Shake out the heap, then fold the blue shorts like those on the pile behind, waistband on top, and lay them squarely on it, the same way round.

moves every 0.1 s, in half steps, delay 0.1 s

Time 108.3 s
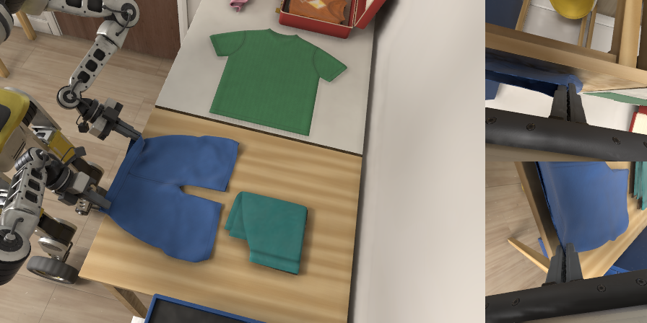C560 R428756353564575484573434482003e405687297 L442757409581555480524501597002e430702480

R488510501 L490508503501500502500
hold
hold
hold
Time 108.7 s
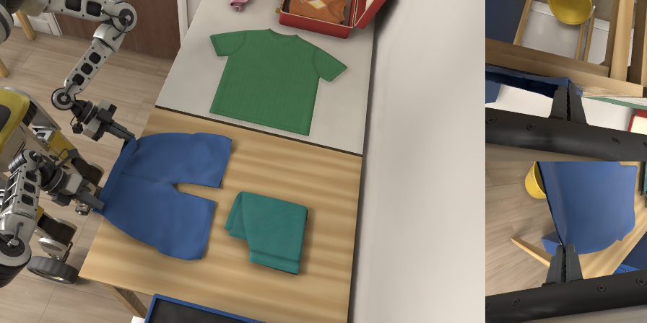C560 R425759353564575484573434482003e404689297 L439759410580556480524501597002e429703479

hold
R502502499499502498510 L500504500501500502510
R500506500499502498519 L499506498
R500508503 L499506496501500502500
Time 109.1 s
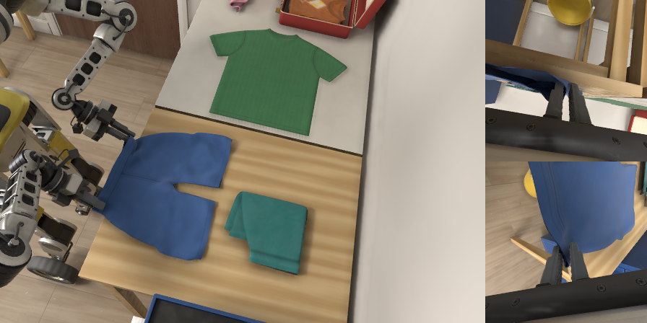C560 R425759353565574483572433482022e404690298 L439759410580557480524500597012e429703479

R498508501501500502504 L496504495501500504500
R485506503502500506500 L489494498501500509500
R470502507503500510504 L480486502503500515500
R463498510504500512500 L475480506506500518500
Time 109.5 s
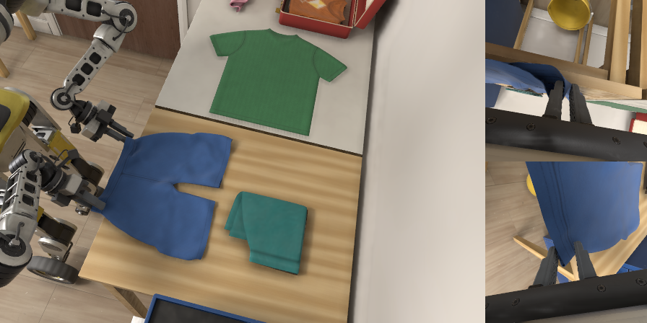C560 R422760354562577484575436481030e404691298 L437758410576562481524500597012e429702480

R463498510505500514504 L476480508505500521503
R464500509503500515500 L475482506504500519500e509484506
R466500507502500513500 L476482505505500516500
R477500506 L485488503503500510500
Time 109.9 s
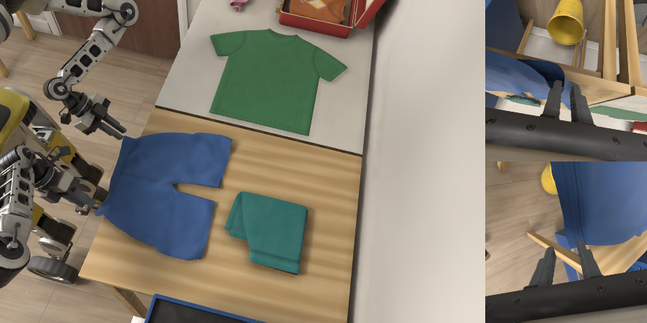C560 R414760356554583486581445480034e403692297 L431754411566573483524500597015e431699481

L497496502501500504500
R500500500
hold
hold
